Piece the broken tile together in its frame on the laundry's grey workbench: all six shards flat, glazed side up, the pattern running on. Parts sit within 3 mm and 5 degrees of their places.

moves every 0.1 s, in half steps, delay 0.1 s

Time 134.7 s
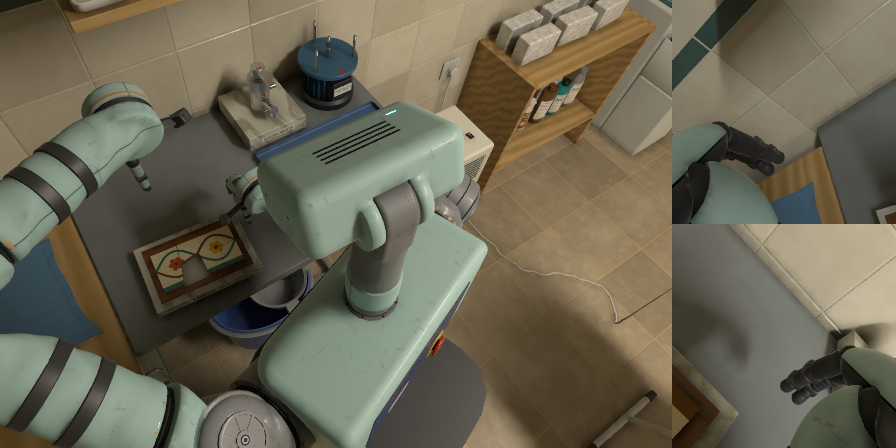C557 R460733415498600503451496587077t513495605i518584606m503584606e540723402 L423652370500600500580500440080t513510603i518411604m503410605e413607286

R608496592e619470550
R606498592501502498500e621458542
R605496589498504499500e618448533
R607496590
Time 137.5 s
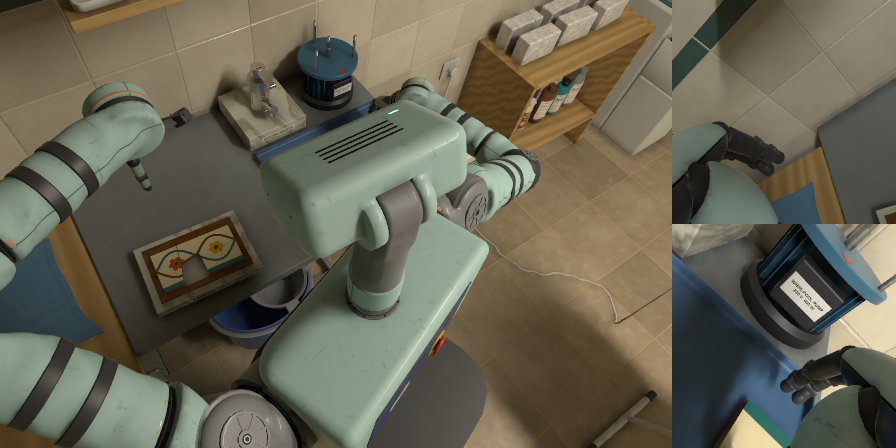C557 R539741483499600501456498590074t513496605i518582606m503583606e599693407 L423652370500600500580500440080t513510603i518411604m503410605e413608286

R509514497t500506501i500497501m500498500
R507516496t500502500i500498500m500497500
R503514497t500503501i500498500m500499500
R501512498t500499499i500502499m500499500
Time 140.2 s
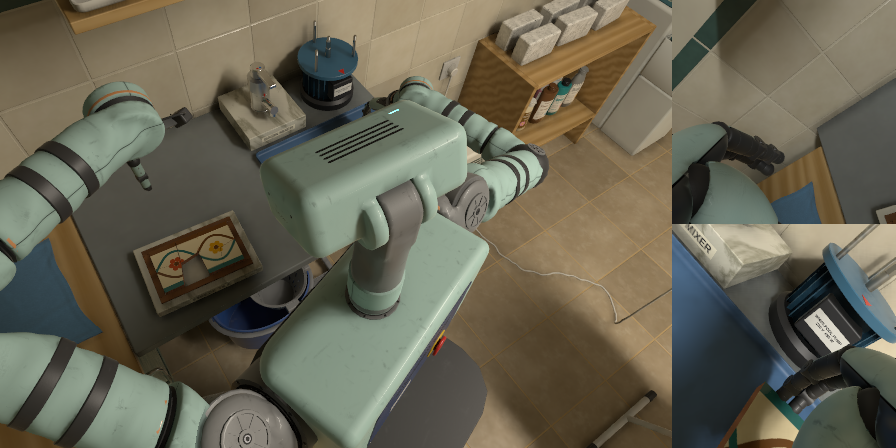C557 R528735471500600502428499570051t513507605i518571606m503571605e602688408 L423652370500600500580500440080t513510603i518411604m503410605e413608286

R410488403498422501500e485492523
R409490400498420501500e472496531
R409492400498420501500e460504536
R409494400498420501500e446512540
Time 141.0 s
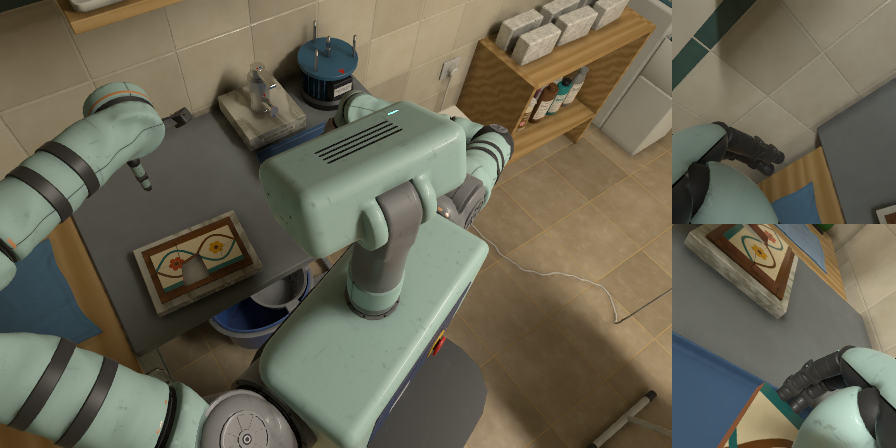C557 R488734428500600499409499458051t513507605i518571606m503571605e579692423 L423652370500600500580500440080t513510603i518411604m503410605e413608286

R407494400499420502500e372530531
R407496398499420502500e358528521
R407496398498420499500e350522508
R407494398500420500500
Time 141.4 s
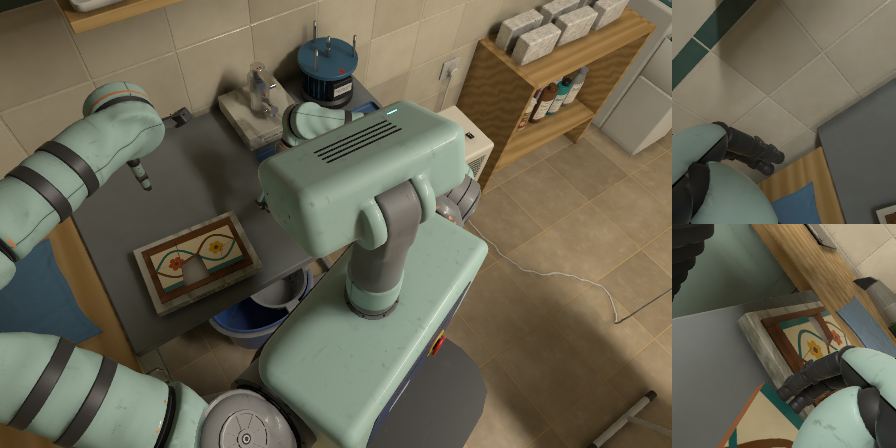C557 R468734406500600498450499413051t513507605i518571606m503571605e548698428 L423652370500600500580500440080t513510603i518411604m503410605e413607286

R409494398499422502500
R410494401499424502500
R412496401499424502500
R414498404500424500500
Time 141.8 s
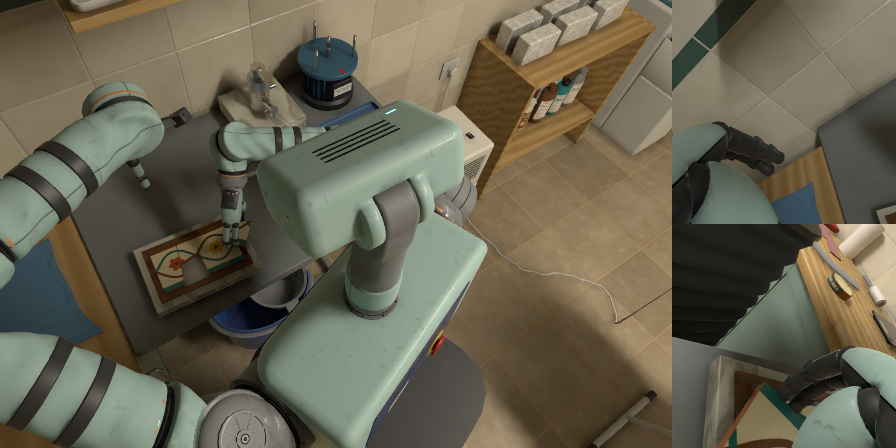C557 R447734384501600498509498400051t513507605i518570606m503571605e512696421 L423652370500600500580500440080t513510603i518411604m503410605e413607286

R427500416502436501500
R446502436501454502500
R468506461499470502500
R487508481499486502500
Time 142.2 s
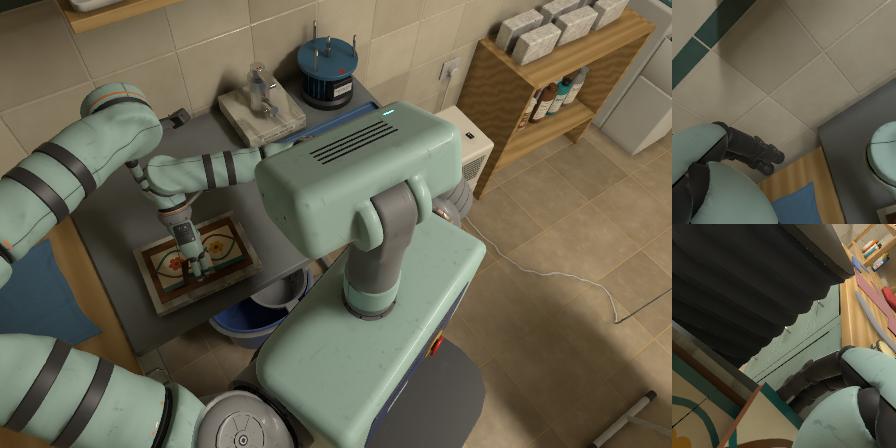C557 R434736370503600499546498411051t513507605i518571606m503571605e490690405 L422652369500600500580500440080t513510603i518411604m503410605e413607286

R496506493501494502500
R501502498
hold
hold
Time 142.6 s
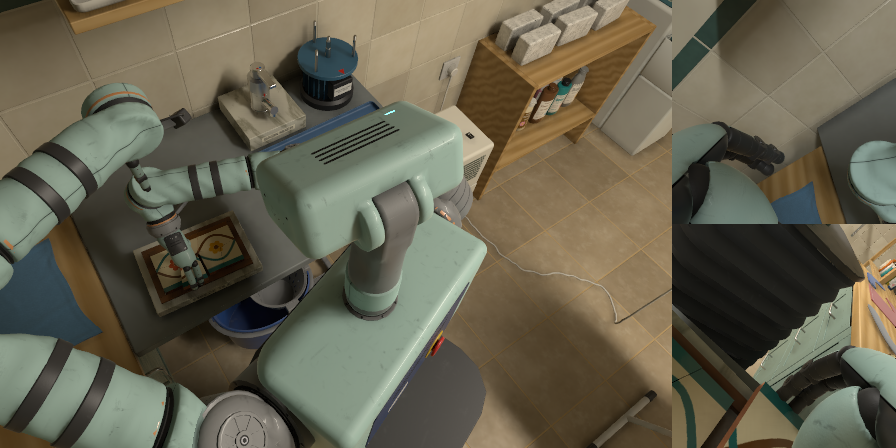C557 R433737369502600499549498413051t513507605i518571606m503571605e489690403 L423652370500600500580500440080t513510603i518411604m503410605e413607286

hold
hold
hold
R506498502
hold
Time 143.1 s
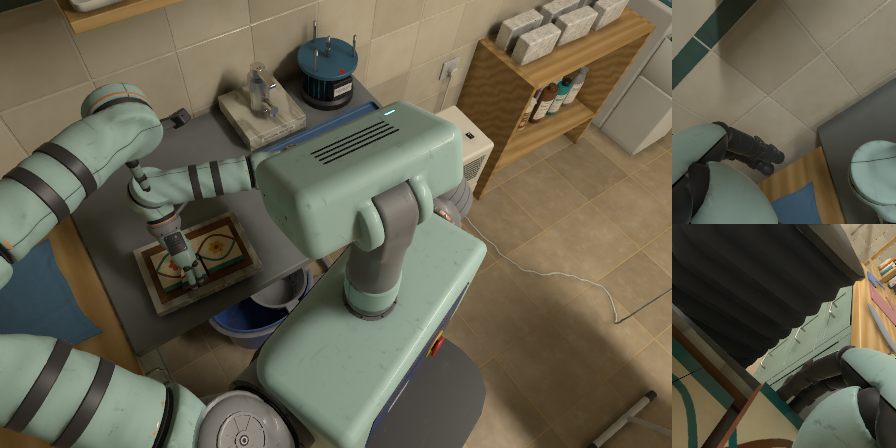C557 R433737369502600499549498413051t513507605i518571606m503571605e489690403 L423652369500600500580500440080t513510603i518411604m503410605e413607286

hold
hold
R502498501492498493500
R504502501485496487500
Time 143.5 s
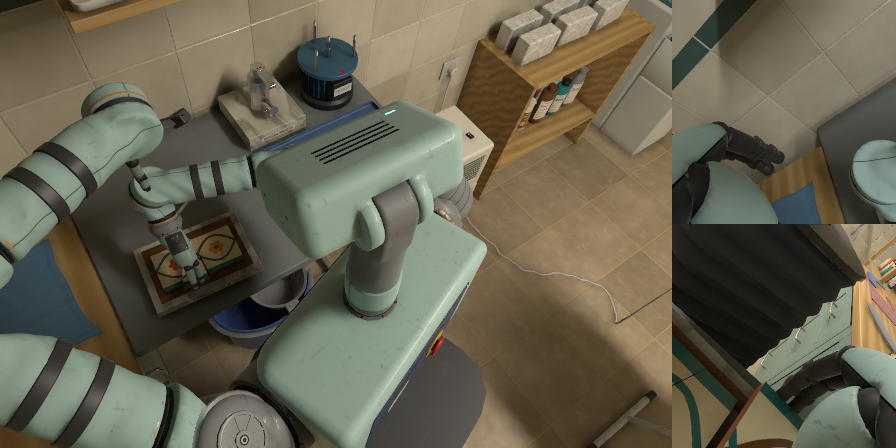C557 R433737369504600496549495413051t513507605i518571606m503571605e488690402 L423652370500600500580500440080t513510603i518411604m503410605e413607286

R504508501
R502512499
R502510499500500500500
R502506501
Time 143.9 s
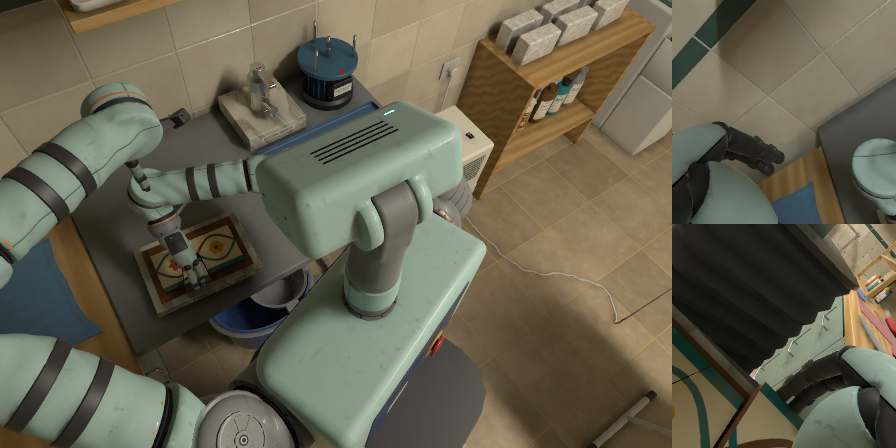C557 R434740369508599492550489414051t513507605i518571606m503571605e487690400 L423652370500600500580500440080t513510603i518411604m503410605e413607286

hold
R502498499
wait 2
R502498499t501511500i499493500m500496500
Rt500504500i500498500m500499500
Rt500499500i500501500m500501500
Rt500499500i500501500
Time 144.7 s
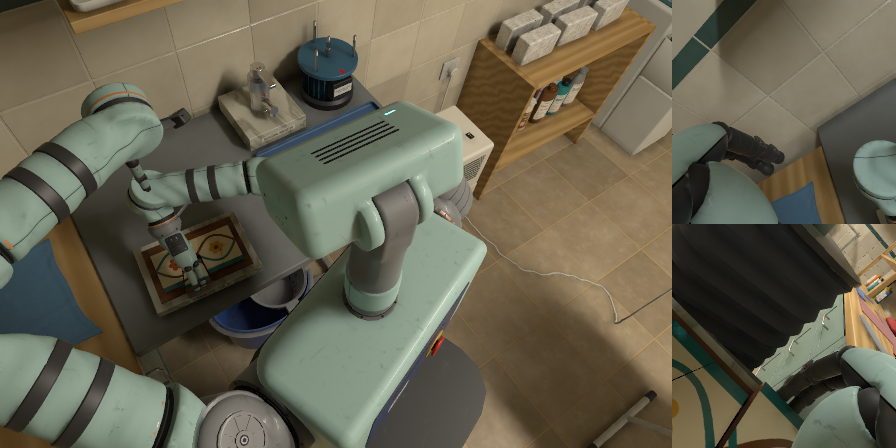C557 R434741369508599492550489414054t513505605i518572606m503572605e487690400 L423652370500600500580500440080t513510603i518411604m503410605e413607286

R503496497505500504500t500499500i500502500m500502500
R506494495512500508500t500498500i500503500m500503500
R506492495520500510500t500497500i500503500m500504500
R506490495523500513500e510506509
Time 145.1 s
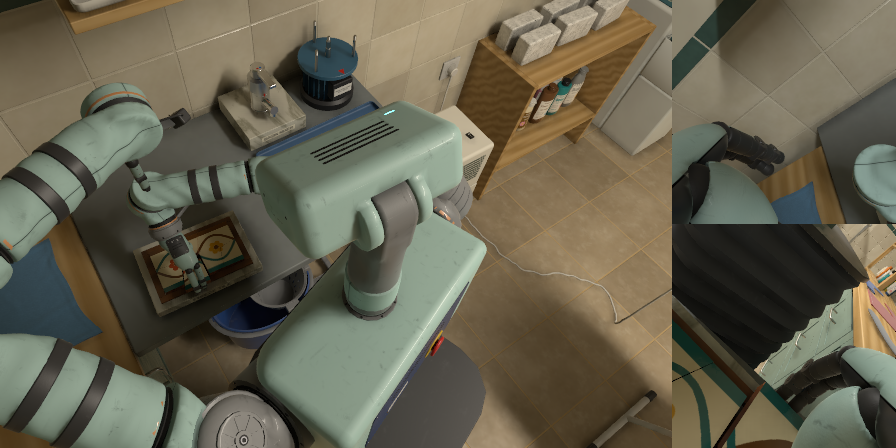C557 R434740369501600504550503414060t513503605i518575606m503575605e489691402 L423652370500600500580500440080t513510603i518411604m503410605e413607286

R506490495521500513500t500499500i500502500m500502500
R503492497518500509500
R502496499511500505500
R502496499
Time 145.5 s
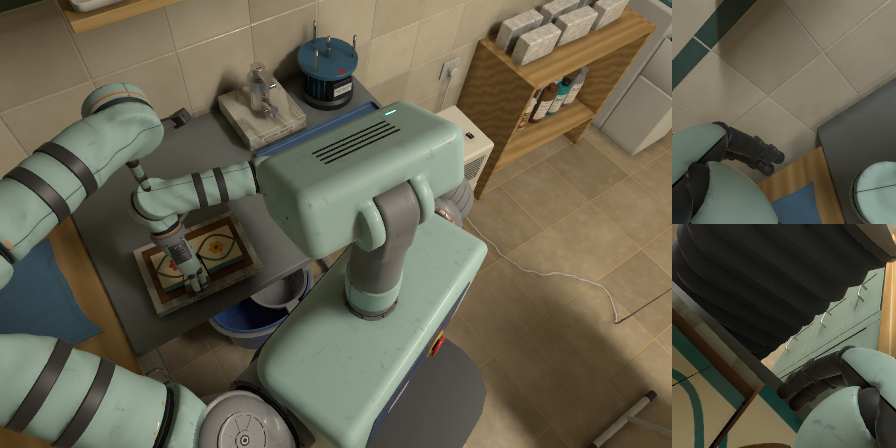C557 R434739369495599515550515415061t513502605i518576606m503576605e490691403 L423652369500600500580500440080t513510603i518411604m503410605e413607286

hold
hold
R498498508
R495498517
R494498519
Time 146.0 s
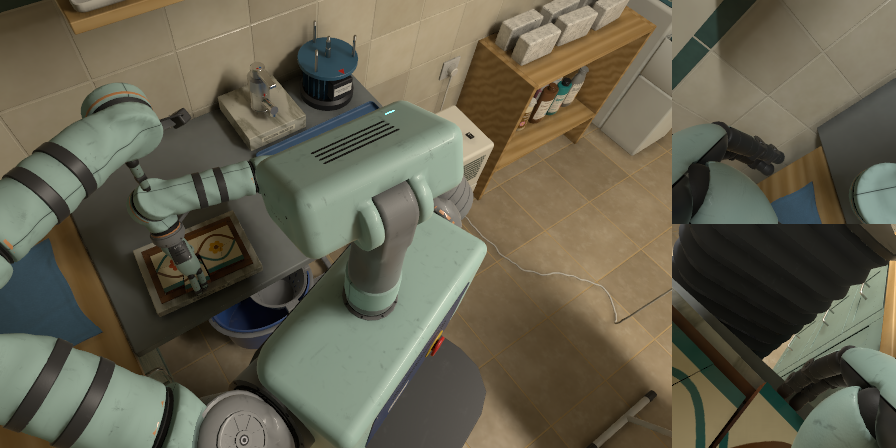C557 R433739371495599515550515415062t513502605i518576606m503576605e490691403 L423652369500600500580500440080t513510603i518411604m503410605e413607286

R495498517
R496496513
R498496508
R501496502
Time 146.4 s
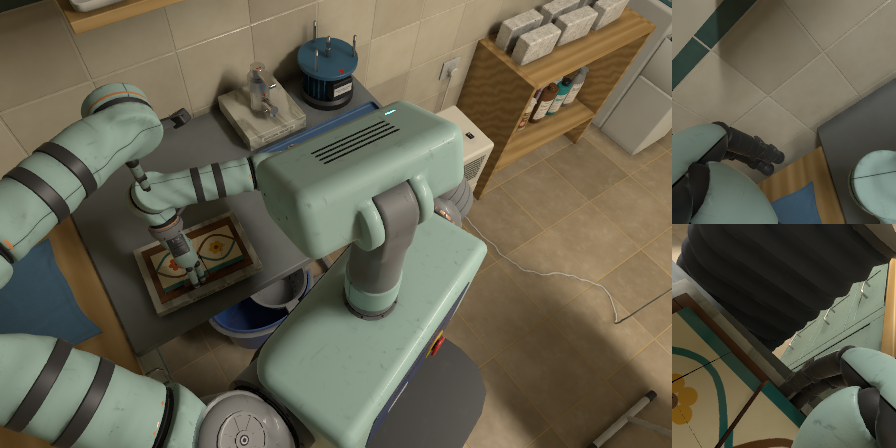C557 R432739374495599515550515415062t513502605i518576606m503576605e489690403 L423652370500600500580500440080t513510603i518411604m503410605e413607286

hold
R502498501
hold
hold
R506484495t500496500i500504500m500503500
